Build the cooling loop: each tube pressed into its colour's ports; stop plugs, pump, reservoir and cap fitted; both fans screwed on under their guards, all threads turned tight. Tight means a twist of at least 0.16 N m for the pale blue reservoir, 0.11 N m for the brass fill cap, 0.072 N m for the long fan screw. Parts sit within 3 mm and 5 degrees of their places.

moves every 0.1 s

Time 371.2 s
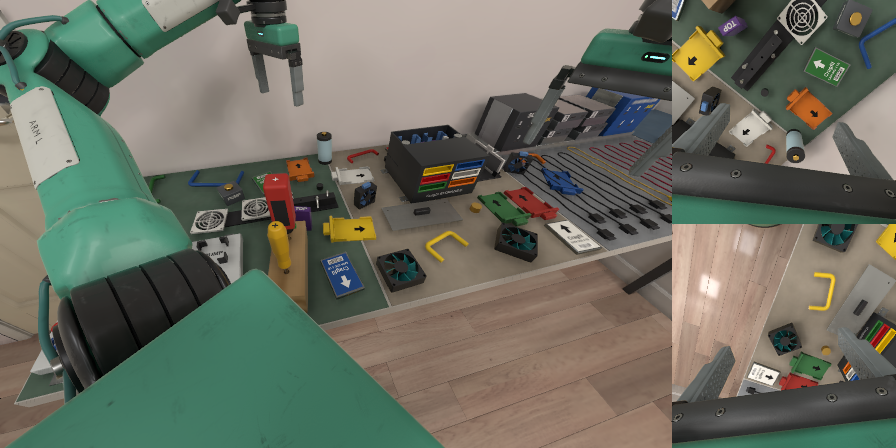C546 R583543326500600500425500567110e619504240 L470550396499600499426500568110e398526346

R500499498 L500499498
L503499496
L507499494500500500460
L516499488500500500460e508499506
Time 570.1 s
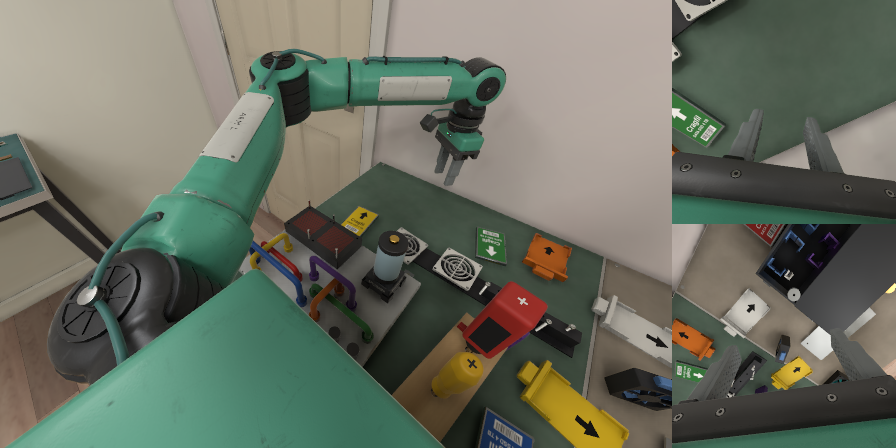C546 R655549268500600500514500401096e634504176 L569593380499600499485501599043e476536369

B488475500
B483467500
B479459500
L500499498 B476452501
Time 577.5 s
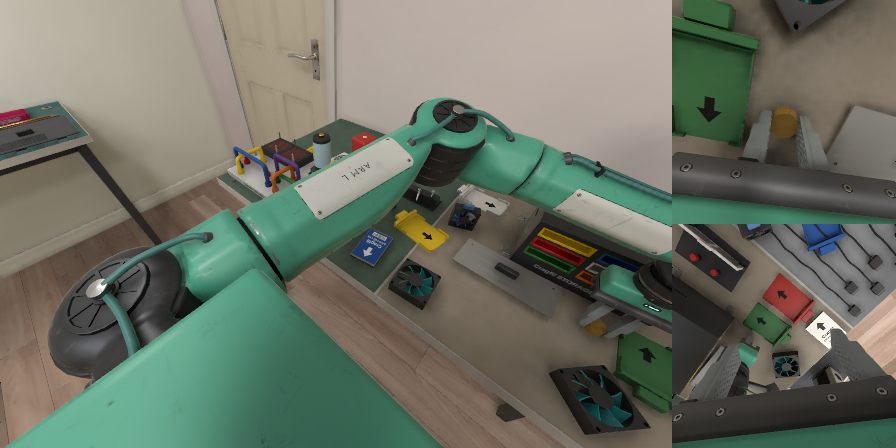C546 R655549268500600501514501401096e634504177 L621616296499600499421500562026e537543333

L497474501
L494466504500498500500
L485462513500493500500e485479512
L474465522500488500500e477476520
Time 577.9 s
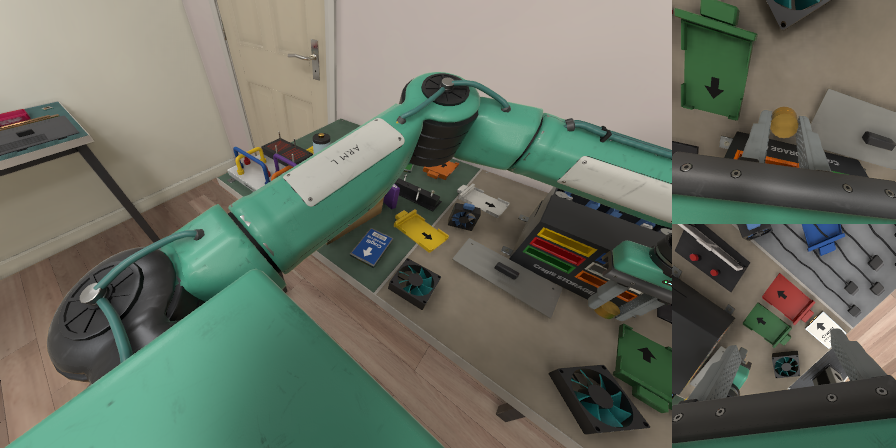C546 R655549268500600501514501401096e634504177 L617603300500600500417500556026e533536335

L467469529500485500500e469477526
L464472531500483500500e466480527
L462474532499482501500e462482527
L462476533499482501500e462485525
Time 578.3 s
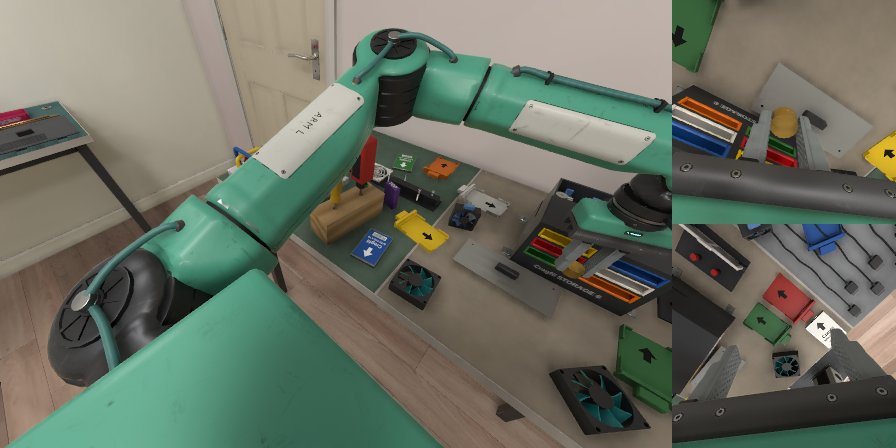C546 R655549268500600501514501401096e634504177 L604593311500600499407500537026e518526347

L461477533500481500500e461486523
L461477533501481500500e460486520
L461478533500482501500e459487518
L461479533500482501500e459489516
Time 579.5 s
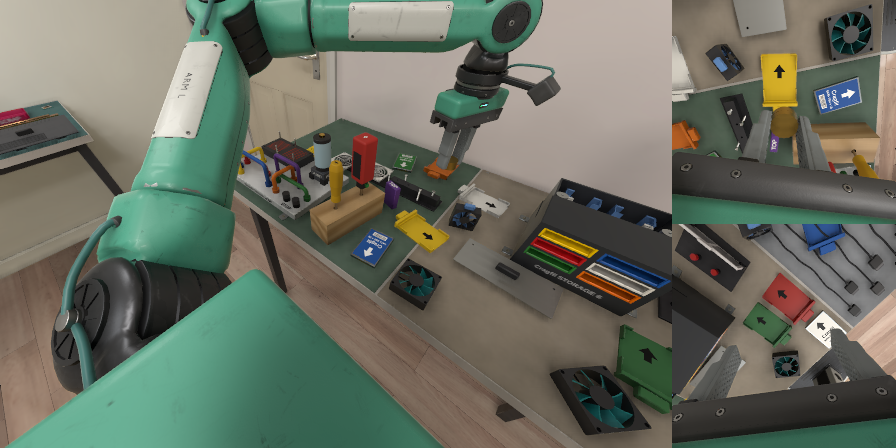C546 R655549268500600501514501401096e634504177 L556566354500600499410499455026e463513363

L461481533500482501500
L461481533501482500500
L461483533501481500500e467501498
L461483534500481501500e469501497
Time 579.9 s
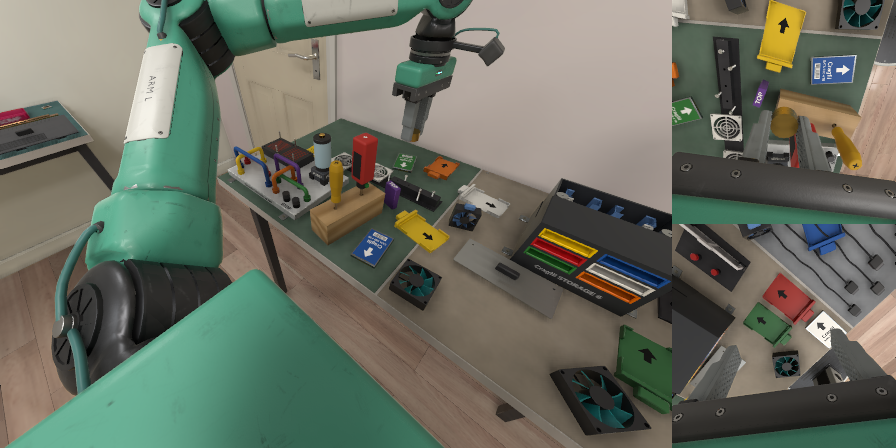C546 R655549268500600501514501401096e635504177 L537558370500600499429499430026e447514363

L461483533500481501500e472503497
L461485533501482500500e474505497
L462486533501482500500e476505496
L461487533500481500500e480505497
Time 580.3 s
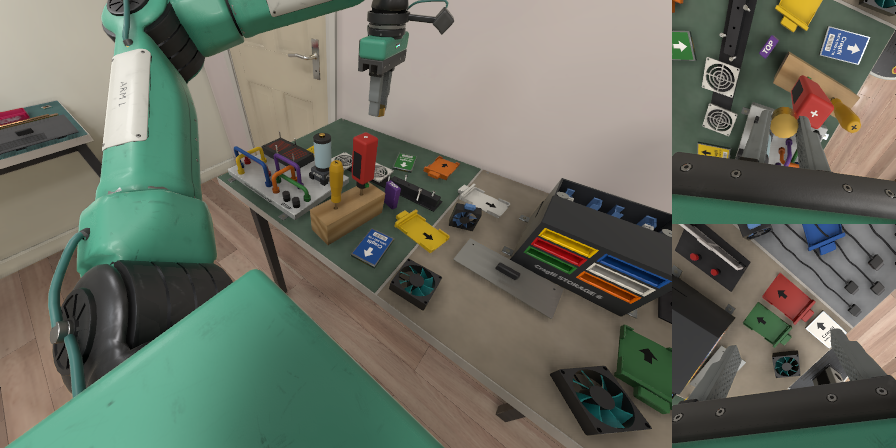C546 R655549268500600501514501401096e635504177 L521552385500600499450499413026e434516361

L461488533500481501500e481505497
L462490533501481501500e483505497
L462494533501481500500e483507497
L462499533500482500500e484508497
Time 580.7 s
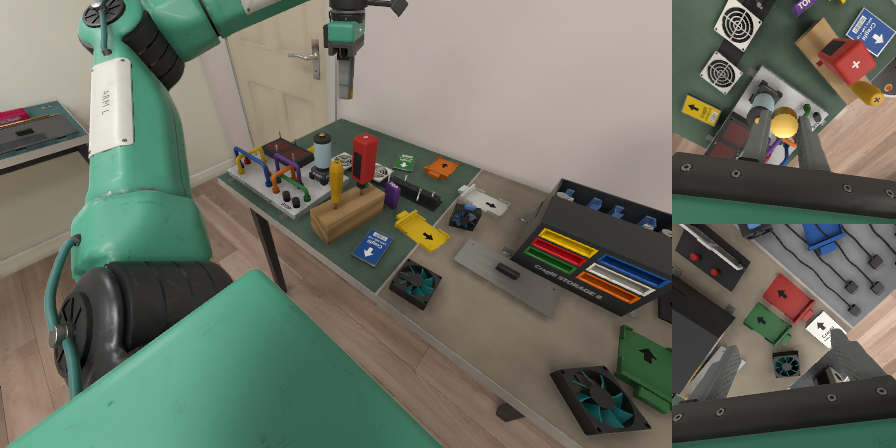C546 R655549268500600501514501401096e635504177 L505549399500600499477499403026e425519360

L463508531500483500500
L467519528501484501500
L475533520501488501500
L484543512500492500500
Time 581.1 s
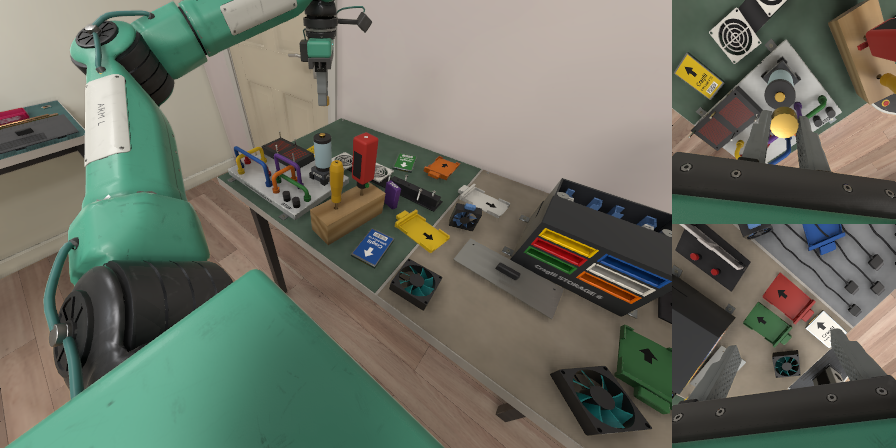C546 R655549268500600501514501401096e635504177 L493557409499600499496499400026e418525359

L492543506500496500500e491516501
L497536502e495510501
L500526499
L500518498
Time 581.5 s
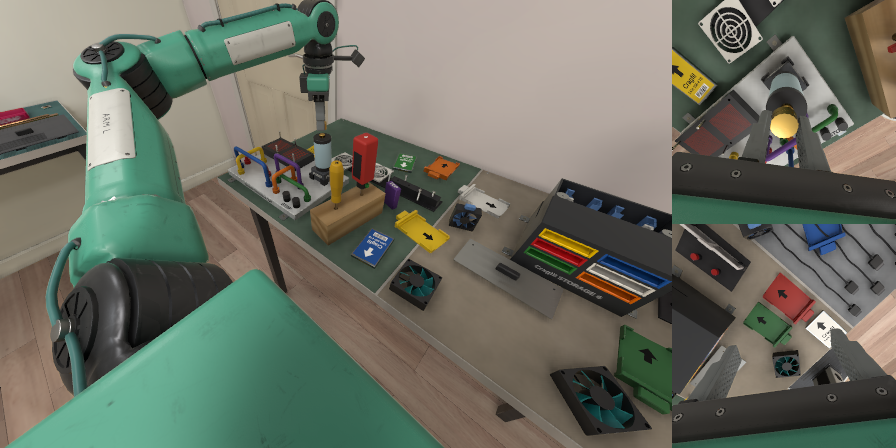C546 R655549268500600501514501401096e635504177 L491573411499600499500499400026e415531359

L500508498
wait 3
L500499499
L500499498
L501499498
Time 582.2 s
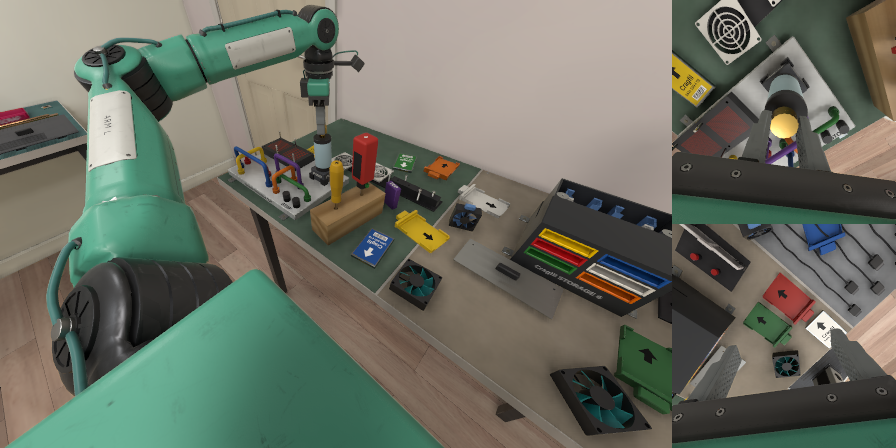C546 R655549268500600501514501401096e635504177 L491576411499600499500499400026e414532359

L501499498
hold
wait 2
L499499499
L499500498
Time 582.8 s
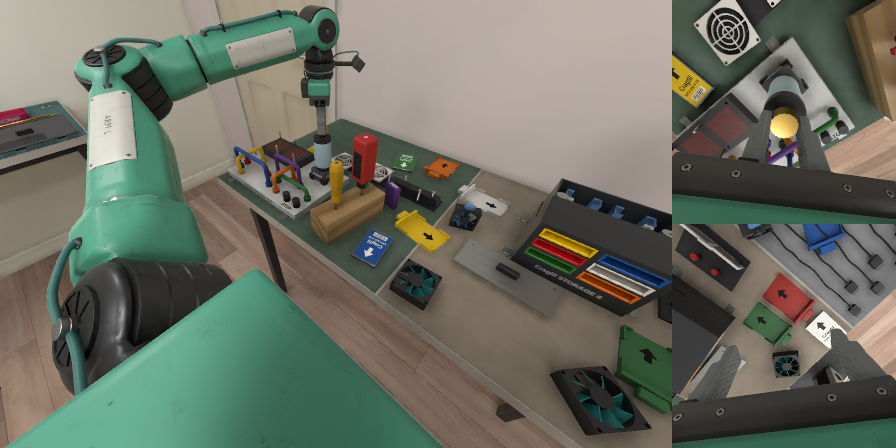C546 R655549268500600501514501401096e635504177 L491576411499600499500499400026e414532359

L499501498
L499503499
L499504499
L500504499
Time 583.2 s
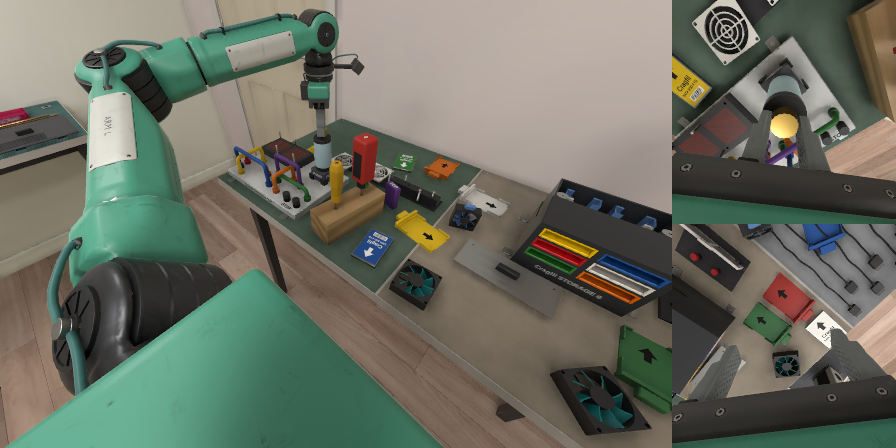C546 R655549268500600501514501401096e635504177 L491578411499600499500499400026e414533359

L500504499
L500499499
hold
hold
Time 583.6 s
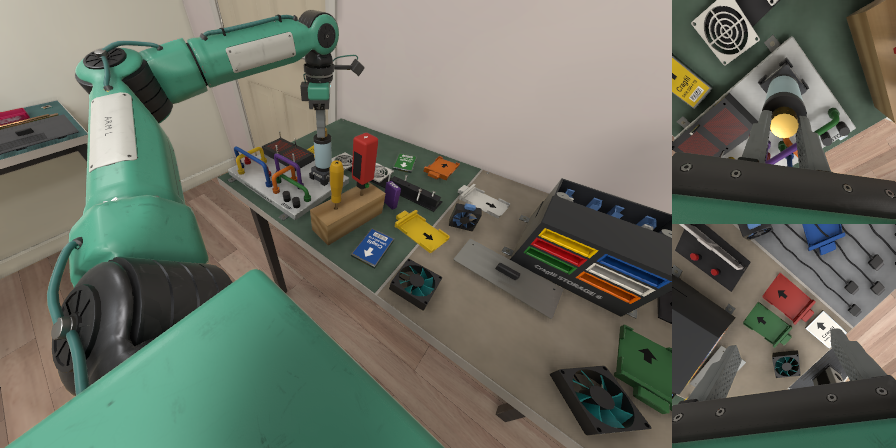C546 R655549268500600501514501401096e635504177 L491578411499600499499499400026e414533360

hold
hold
hold
L500499499500512500500
L500499499500527499500
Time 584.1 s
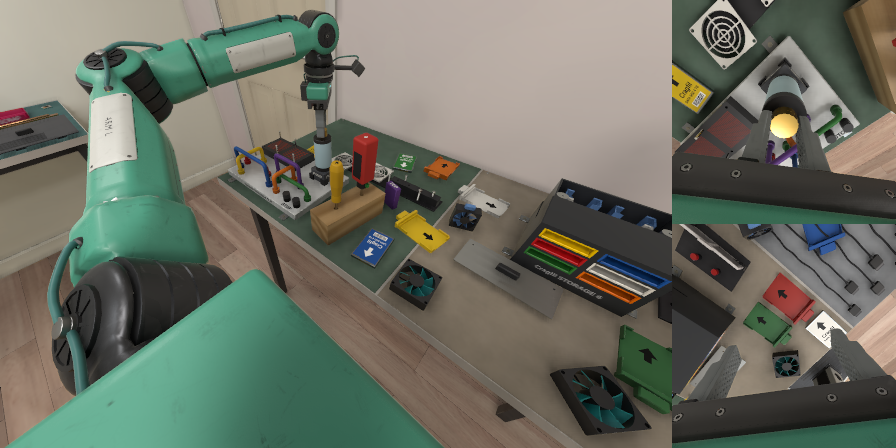C546 R655549268500600501514501401096e635504177 L491578411499600499487499401026e414533360

L500499499500540499500
L500499500500548500500e502500501
L500499500500551500500
L500499499500552500500
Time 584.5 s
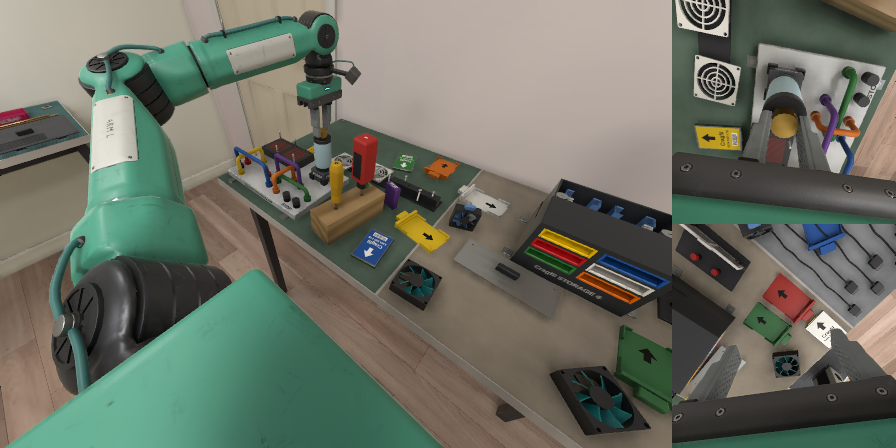C546 R655549268500600501514501401096e635504177 L491578411499600499426499432026e414535360

L500499499500553500500e502501501
L501499499500553500500
L501499499500552499500
L501499499500552499500e502500501
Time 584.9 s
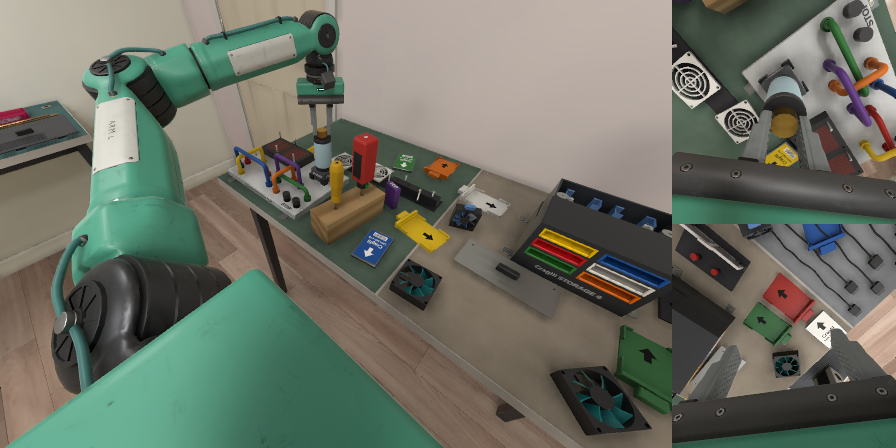C546 R655549268500600501514501401096e635504177 L491578411499600499400500503026e414536360

L500499499500553500500
L500499499500553500500
L500499499500552499500e502500501
L500499499500552499500
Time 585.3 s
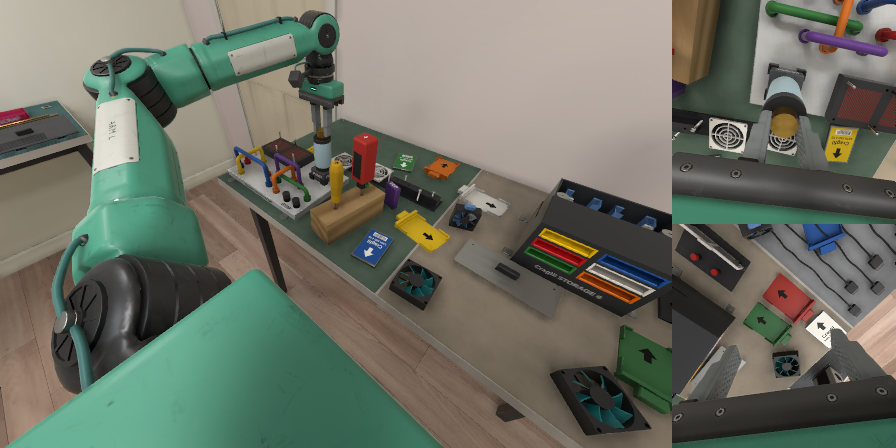C546 R655549268500600501514501401096e635504177 L491578411500600499431500572026e414536360

L500499498501553500500
L500499498500553500500
L500499498500553500500e502500501
L500499498500553500500
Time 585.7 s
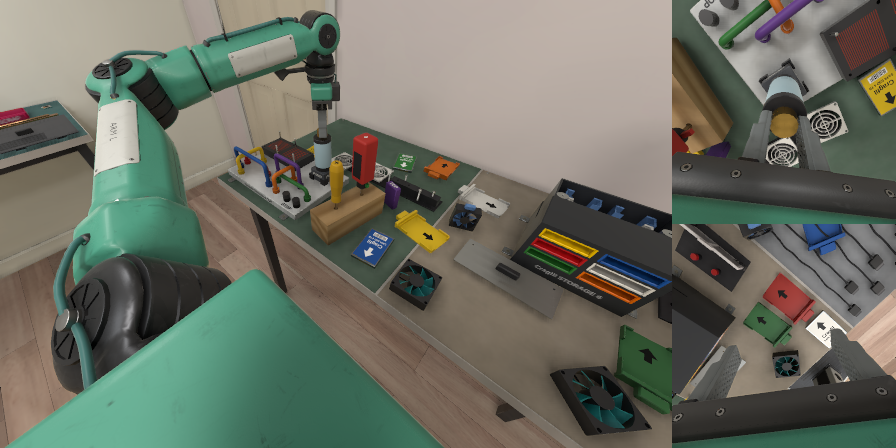C546 R655549268500600501514501401096e635504177 L492578411499600499492501600026e414537361

L500499498500552500500
L500499499500552500500e502501501
L499499498500553499500
L499499498500553499500
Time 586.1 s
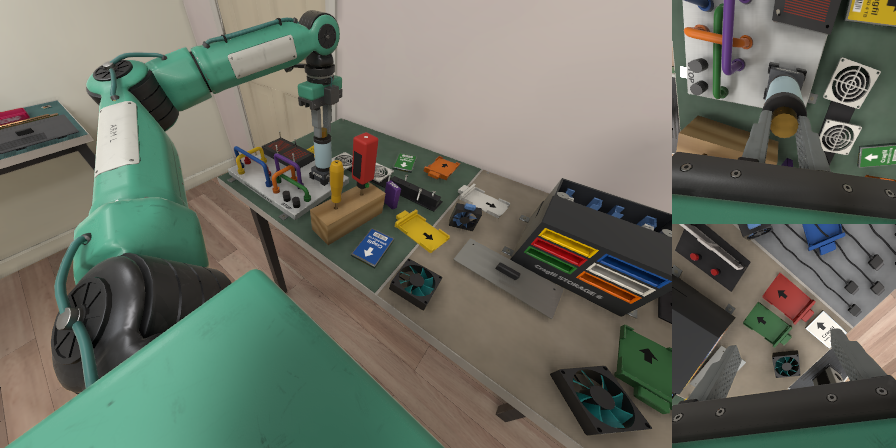C546 R655549268500600501514501401096e635504177 L491578410500600499571501570026e414538361

L499499499500553500500e502499501
L499499499500553500500
L499499499500552500490
L499499499500552500500e502501501
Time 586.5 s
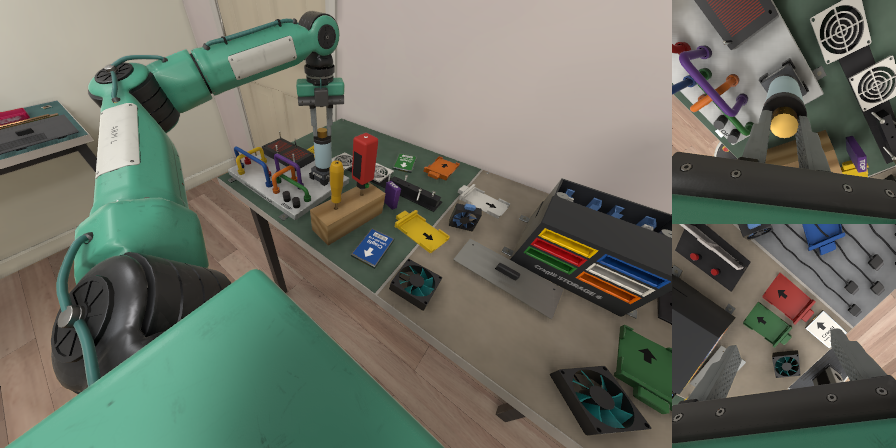C546 R655549268500600501514501401096e635504177 L491578410499600499600501501026e414539361

L499499499500553500500
L499499499500551500500
L499499499500544500500e502499501
L499499499500534500500
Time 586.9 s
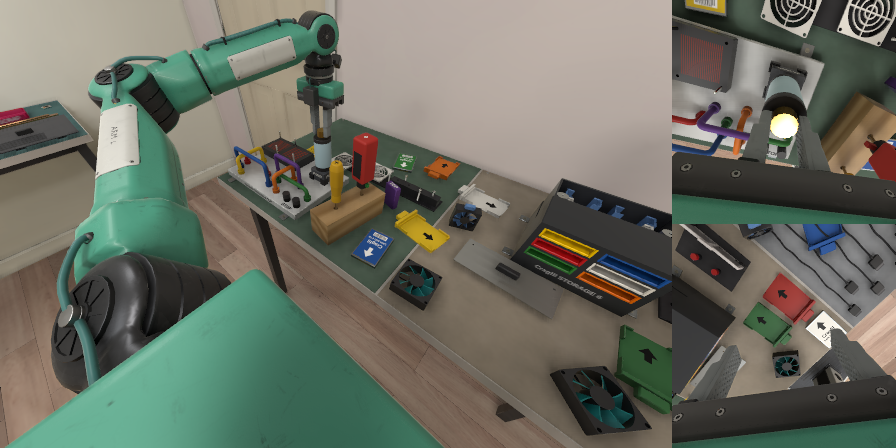C546 R655549268500600501514501401096e635504177 L491578410499600499577500437026e414539361

L500499499500519500500
hold
L500499499500501500500
hold
hold
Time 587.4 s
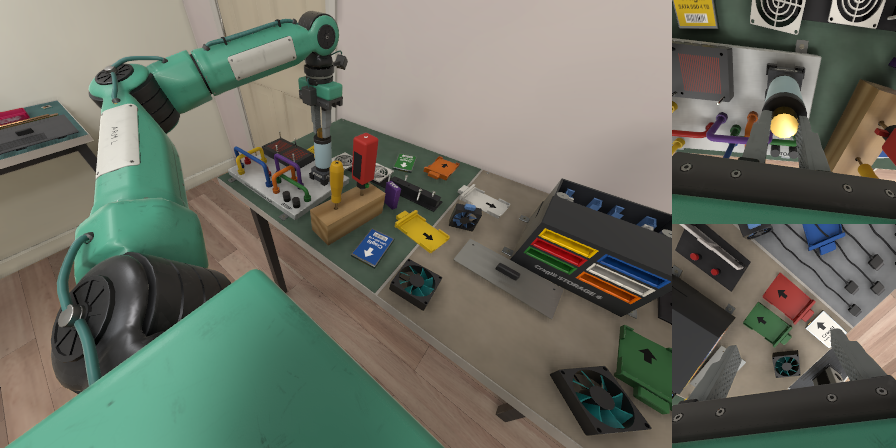C546 R655549268500600501514501401096e635504177 L491578410499600499570500429026e414539361

L500499499500487500510
L500499499500472500506
L500499499501458500500
L500499499501449500500e502496500
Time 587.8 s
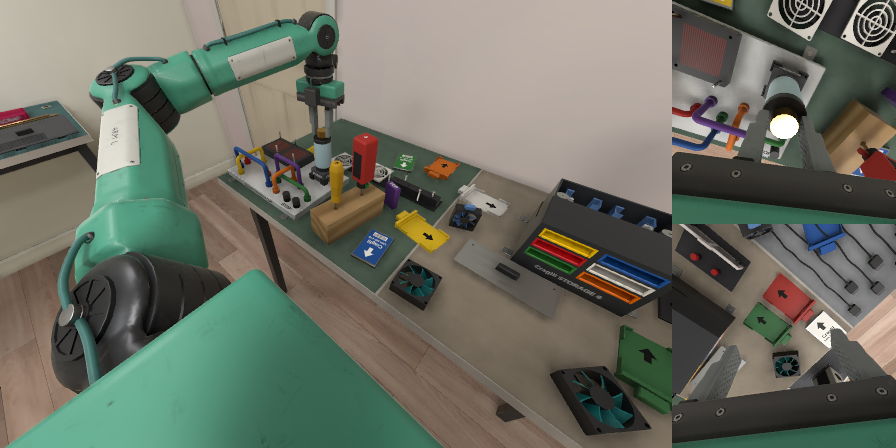C546 R655549268500600501514501401096e635504177 L491578410499600499587500450032e414539361

L501499498500445500500
L501498498500444500500
L500499499500444500500e503497501
L500499500500444500500
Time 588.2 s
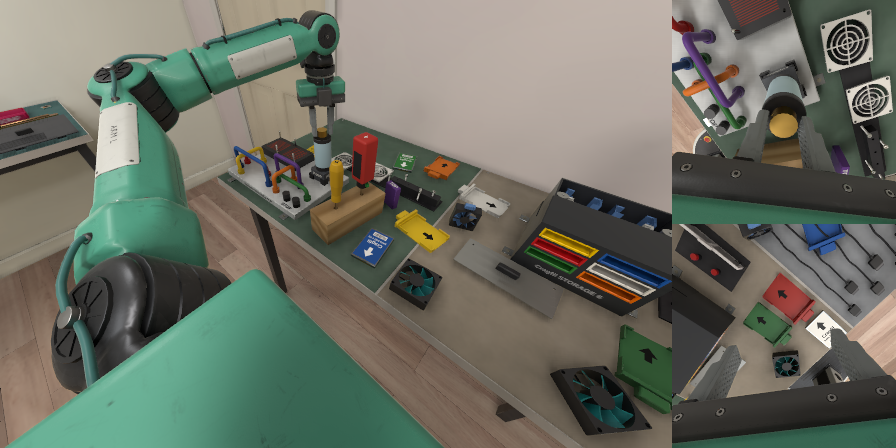C546 R655549268500600501514501401096e635504177 L491578410499600499593501538032e414538361

L500498499500444500500
L500499499500444500500e503497501
L500499499500444500500
L500498499500444500500
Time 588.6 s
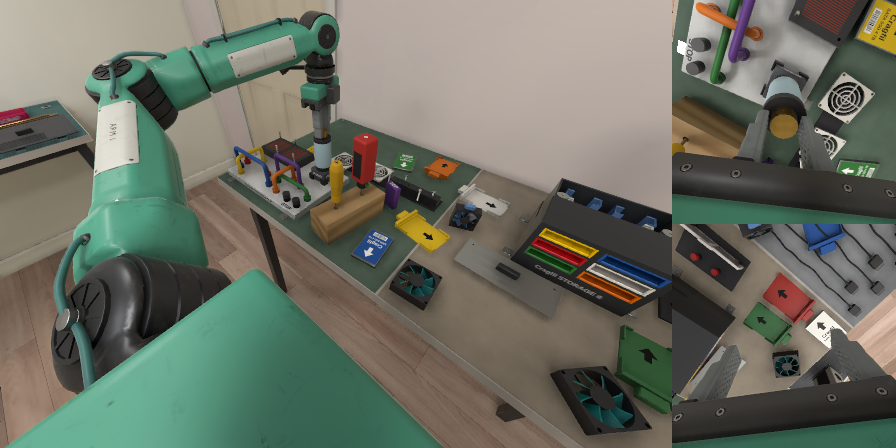C546 R655549268500600501514501401096e635504177 L492578410500600499535501594032e414537361

L500499499500444500500e503497501
L499499500500444500500
L499499500500444500500
L499499499500444500500e502496500
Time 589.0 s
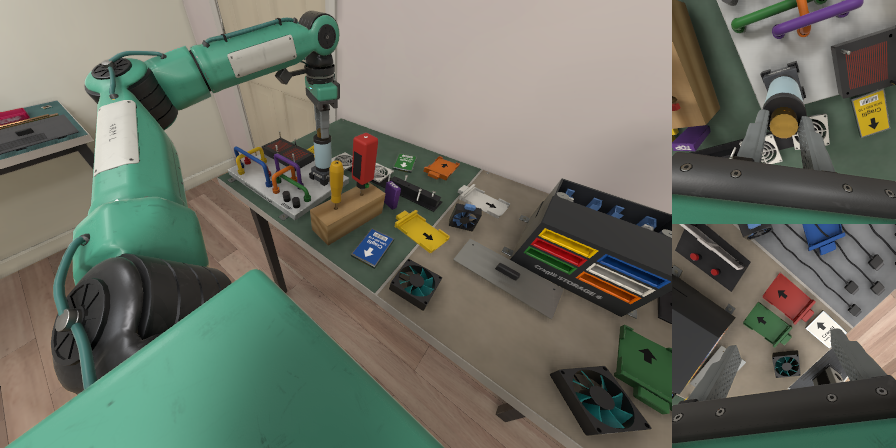C546 R655549268500600501514501401096e635504177 L491578411500600499455500589032e414537361

L500499499500444500500
L500498499500444500500
L499499499500444500500e503497501
L499499499500444500500
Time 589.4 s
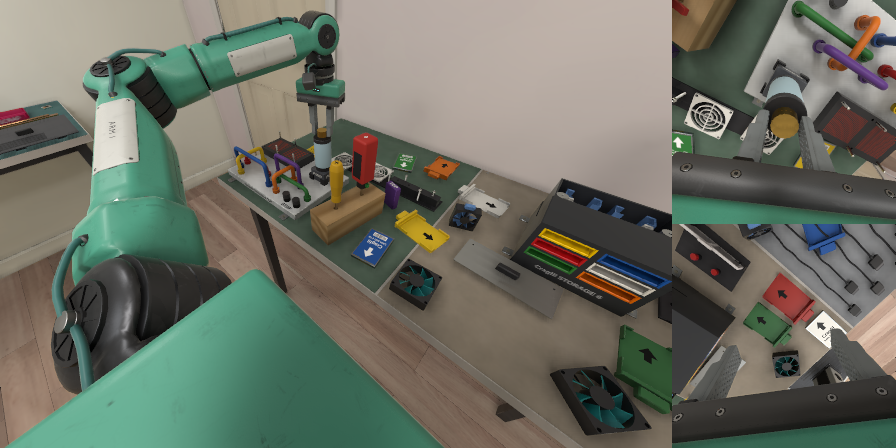C546 R655549268500600501514501401096e635504177 L491578411500600499404500527032e414536360

L499498498500444500500
L499499498500444500500e502496500
L500499499500444500500
L500498499500445500500
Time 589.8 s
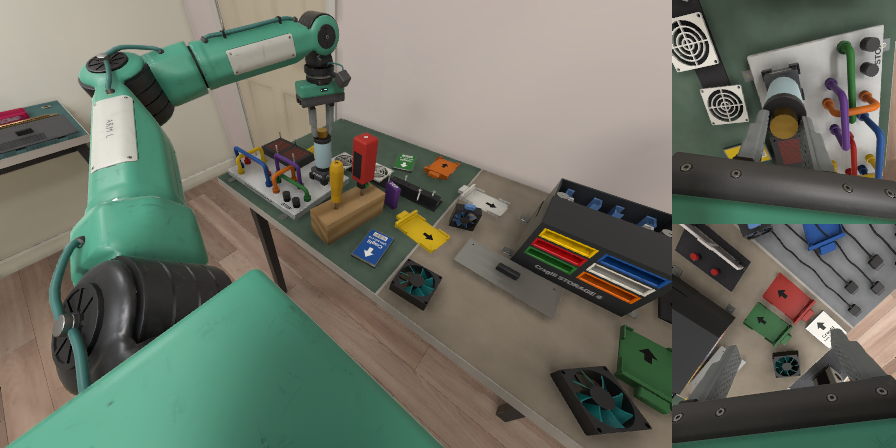C546 R655549268500600501514501401096e635504177 L491578411499600499410499456032e414535360

L500499499500453500500
L499499499500466500486e502496500
L500499498500493500500
L500498498500520500500
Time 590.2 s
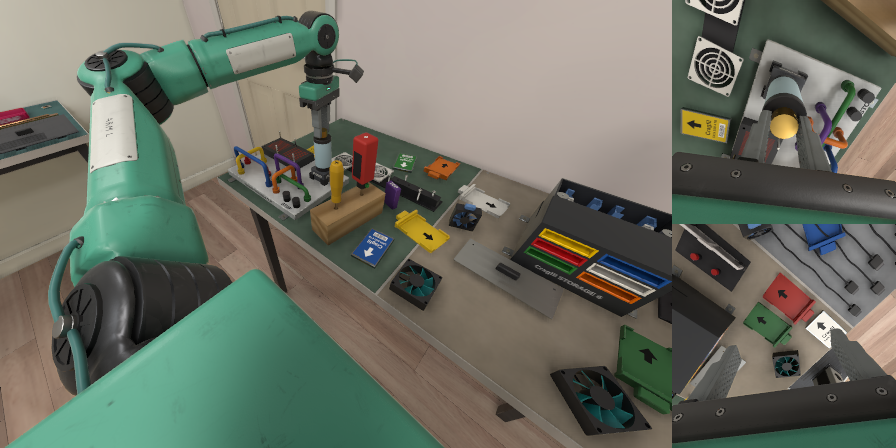C546 R655549268500600501514501401096e635504177 L491578411499600499447499415027e414534360

L500498499500541500500
L501498499500552500500e502501501
L500498499500556500500
L500498498500556499500
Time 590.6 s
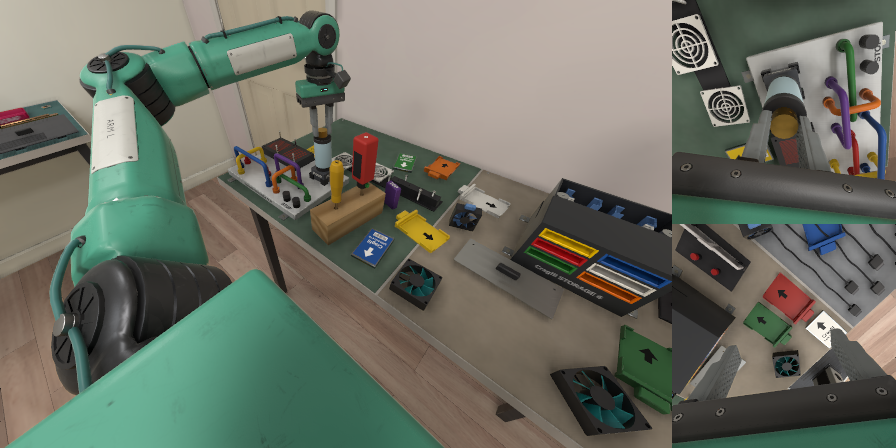C546 R655549268500600501514501401096e635504177 L491578411499600499405499468027e414535360

L500498498500556499500e502499501
L500498498500557500500
L500498498500557500500
L500498498500556500500
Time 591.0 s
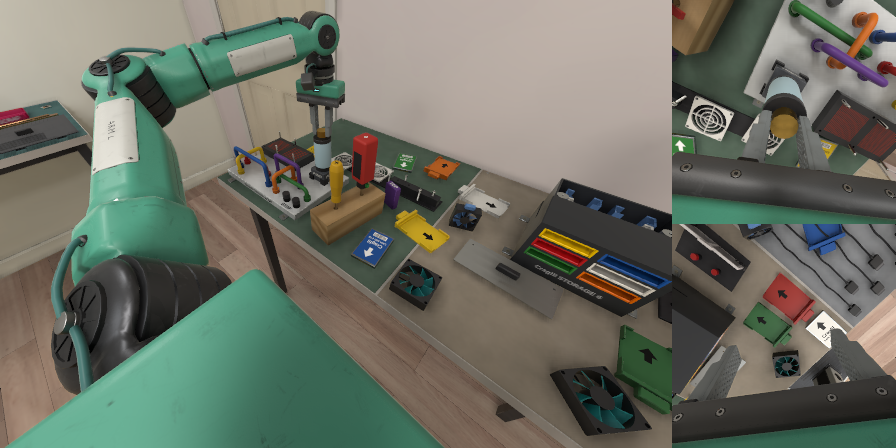C546 R655549268500600501514501401096e635504177 L491578411499600500413499549027e414536360

L500498498500556500500e502500501
L500498498500556500500
L500498499500556500500
L500498499499557500500e502501501
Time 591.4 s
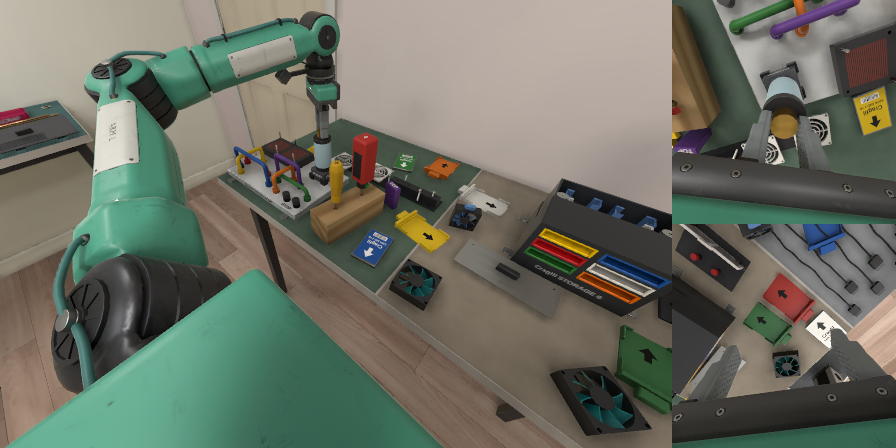C546 R655549268500600501514501401096e635504177 L491578411499600500477500597027e414537361

L499498499500557500500
L499498499500556500500e502500501
L499498499500556500500
L499498499500556500500
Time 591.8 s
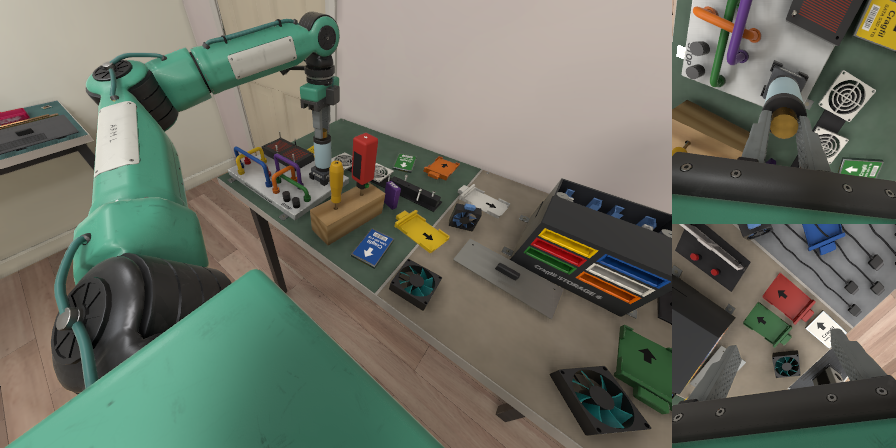C546 R655549268500600501514501401096e635504177 L491579410499600500557500582027e414538361

L499498499500556500500e504499502
L499498499500556500500
L499498499500556500500
L499498499500557500500e504499502
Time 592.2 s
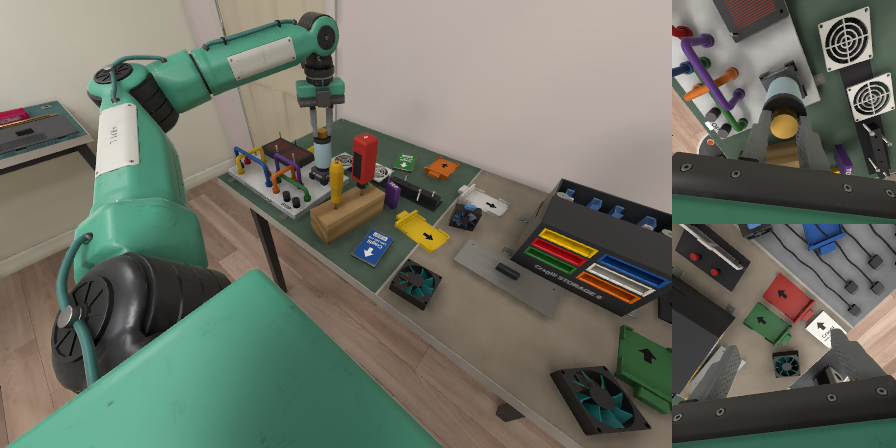C546 R655549268500600501514501401096e635504177 L491579410500600500597500524027e413539361

L500498500500557500500
L500498500500555500500
L500498500500546500500
L500498499500536500500e503497501
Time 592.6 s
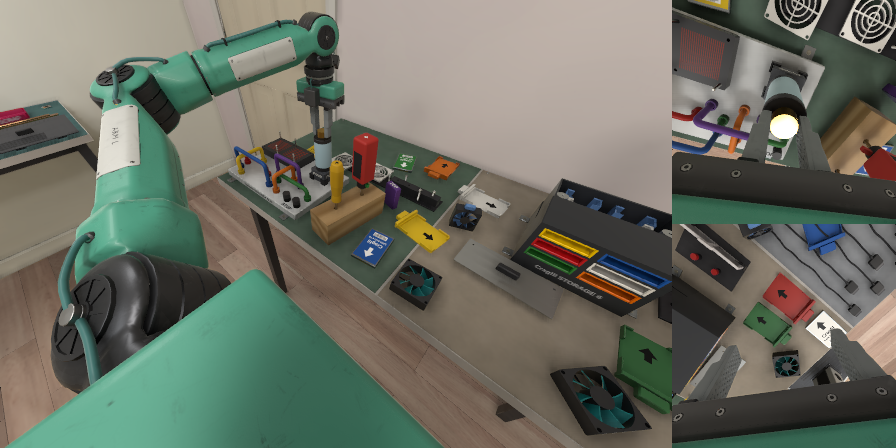C546 R655549268500600501514501401096e635504177 L491579410500600499581500441027e414540361

L500498499500521500500
hold
hold
hold
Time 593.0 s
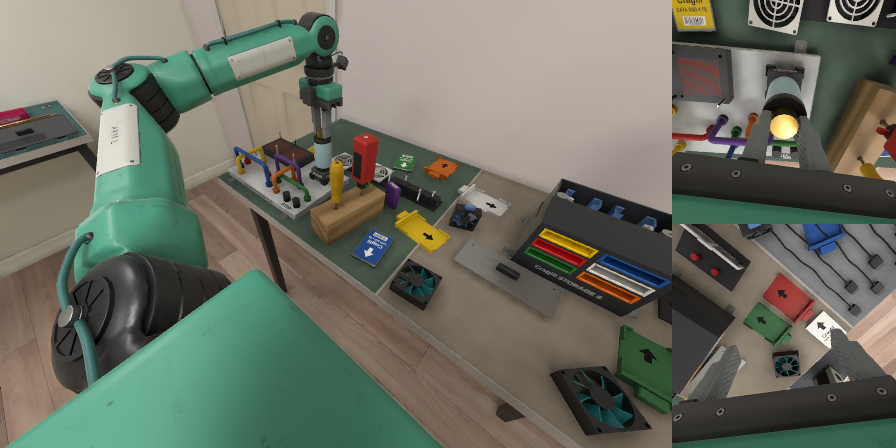C546 R655549268500600501514501401096e635504177 L491579410499600499568500427027e414539361

L500498499501486500510
L500498499501471500506
L500499499500457500500
L500499499500449500500e503497501
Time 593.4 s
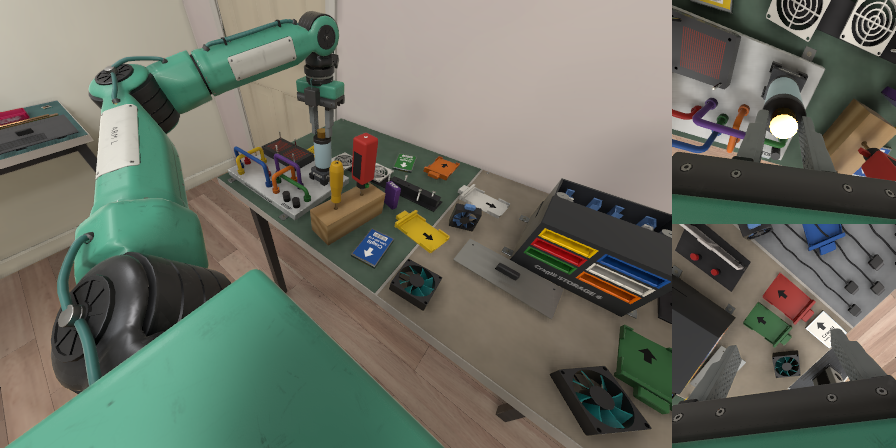C546 R655549268500600501514501401096e635504177 L491578410500600500590500457033e414539361

L500499499500445500500
L500499499500444500500
L499499499500443500500e502497500
L500499499500443500500
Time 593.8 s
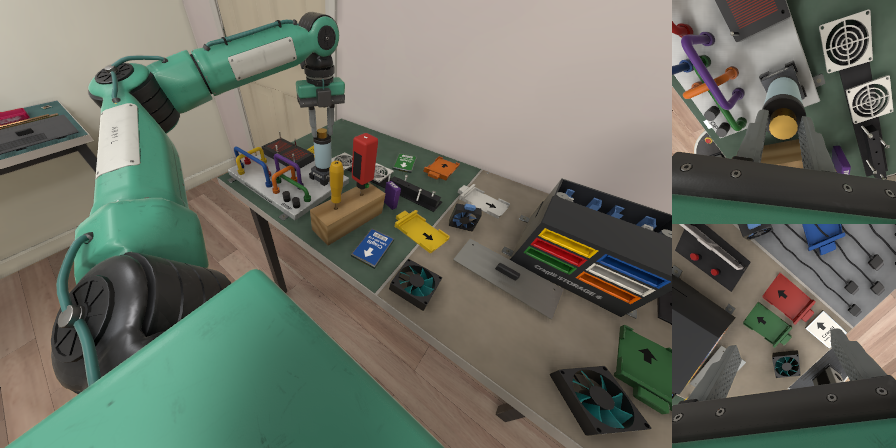C546 R655549268500600501514501401096e635504177 L491579411500600499593501537033e414538361

L500498498500444500500
L500499499500444500500e503497501
L500499499500444500500
L500498499500444500500
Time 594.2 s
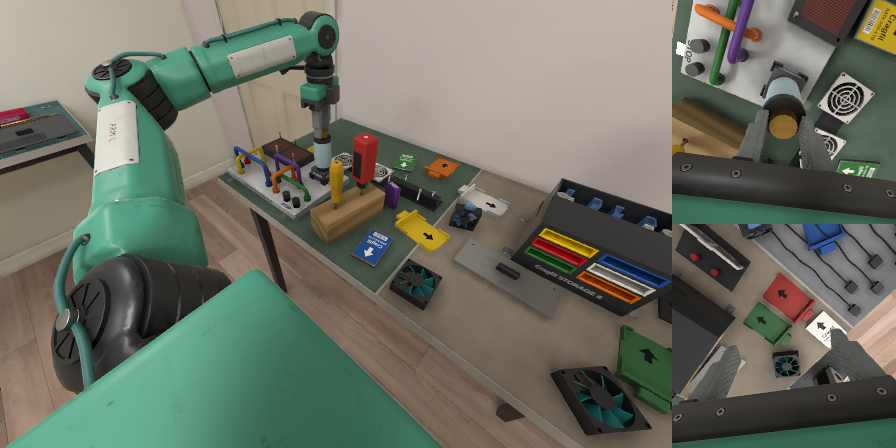C546 R655549268500600501514501401096e635504177 L491578411500600500545501589033e414537361

L500499499500444500500e503497501
L500499499500443500500
L500499498500443500500
L499499499500444500500e502496500
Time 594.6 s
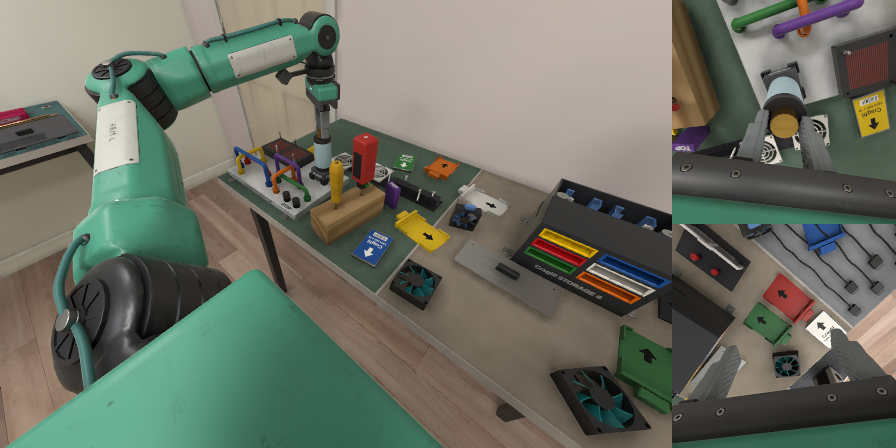C546 R655549268500600501514501401096e635504177 L491578411499600500455500589033e414537361

L499499499500444500500
L500498499500444500500
L500499499500444500500e502497500
L499499499500444500500
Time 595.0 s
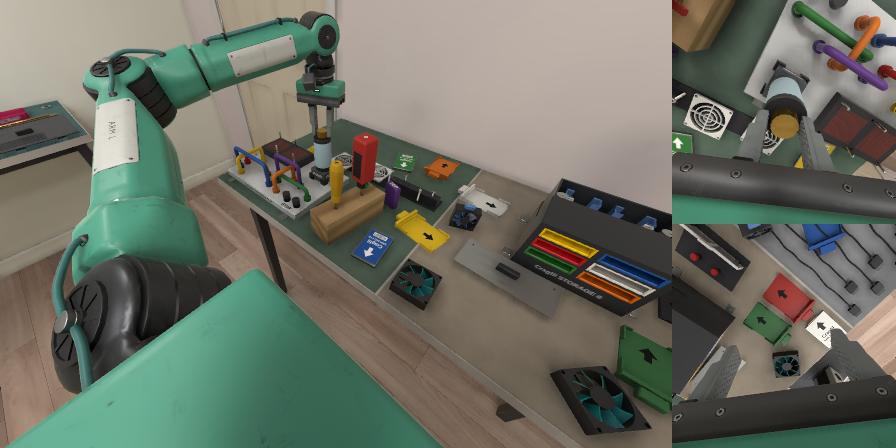C546 R655549268500600501514501401096e635504177 L491578411499600499404500527033e414536360

L499498499500443500500
L500498499500443500500e502496500
L500499499500444500500
L500498498500446500500
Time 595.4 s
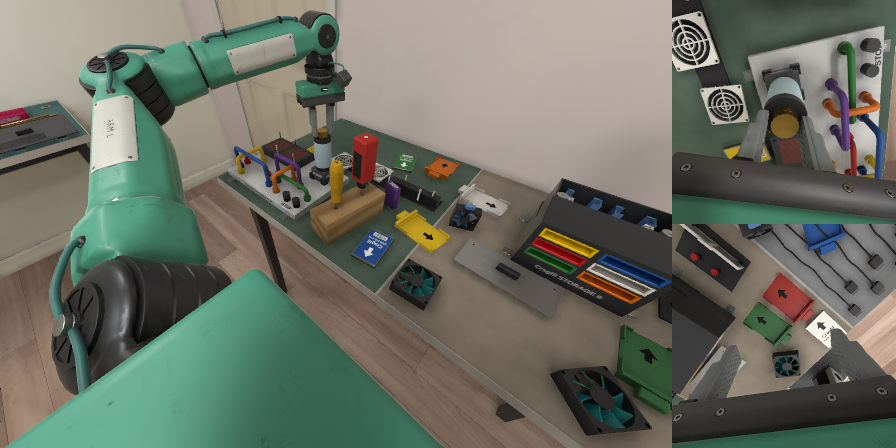C546 R655549268500600501514501401096e635504177 L491578411499600499415499447033e414535360

L499499498500453500500e501497500
L499499499500466500486
L500499499500493500500
L500499499500520500500
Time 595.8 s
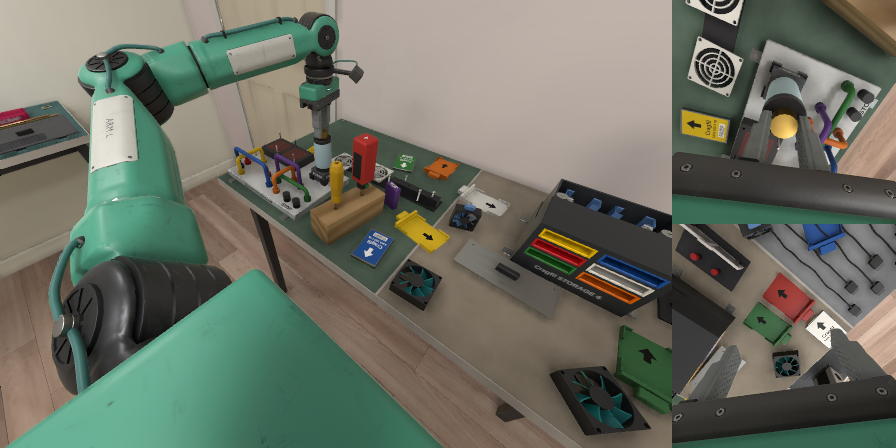C546 R655549268500600501514501401096e635504177 L491579411499600499450499414026e414534360

L500499499500541500500
L500499499500552500500e501500500
L500499499500555499490
L500499499500556499500
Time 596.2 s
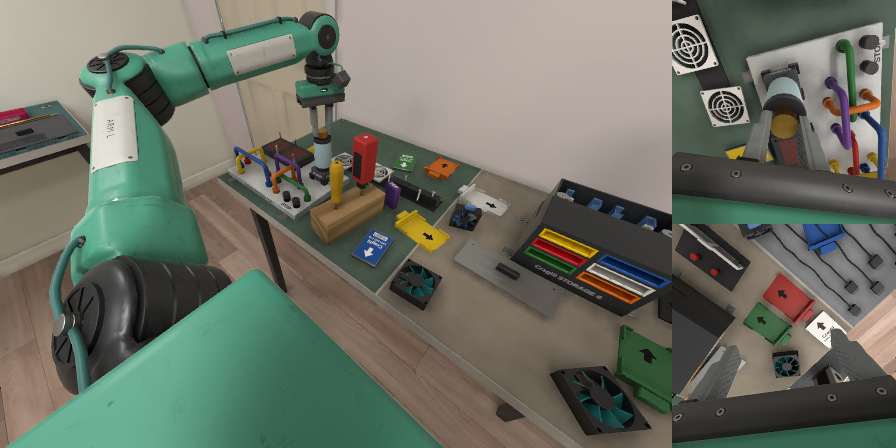C546 R655549268500600501514501401096e635504177 L491578411499600499405499468026e414535360

L500499499500556500500e502501501
L500499499500556499500
L500499499500556499500
L500499499500557499500e502499501
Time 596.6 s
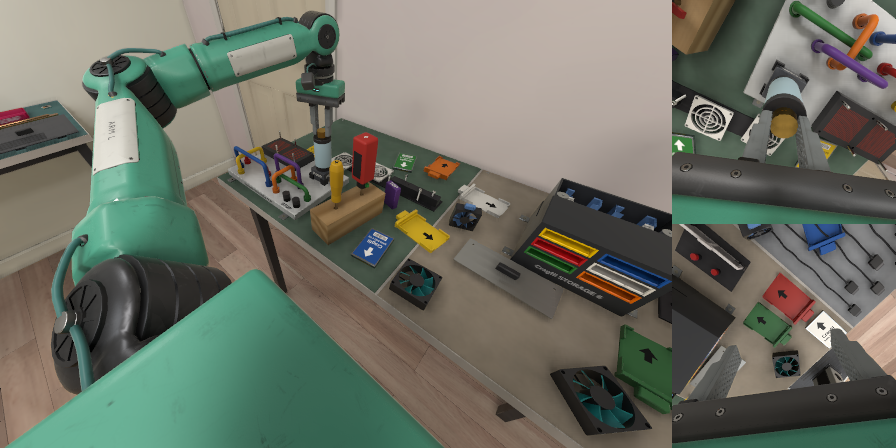C546 R655549268500600501514501401096e635504177 L491578411499600499412500548026e414536360

L500499499500557500500
L500499499500556500500
L500499499500556500500
L500499499500556500500e502501501
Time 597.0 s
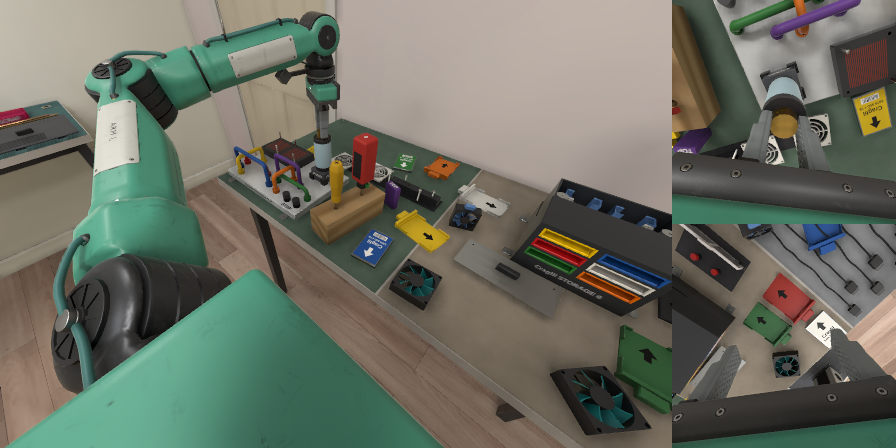C546 R655549268500600501514501401096e635504177 L491578411499600500477500597026e414537361

L500499499500556500500
L500499499500556500500
L500499499500557500500e502500501
L499499499500557500500
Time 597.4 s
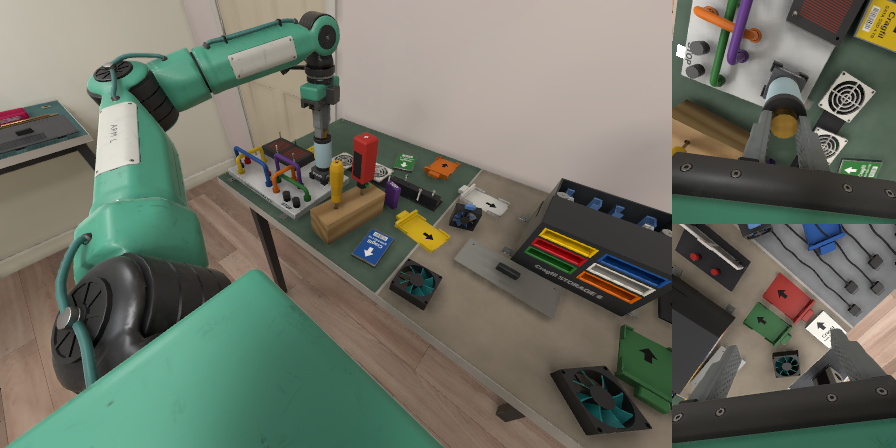C546 R655549268500600501514501401096e635504177 L491578411499600500556501583026e414538361

L499499499500556500500
L499499499500556500500e502500501
L500499499500556500500
L500499499500556500500
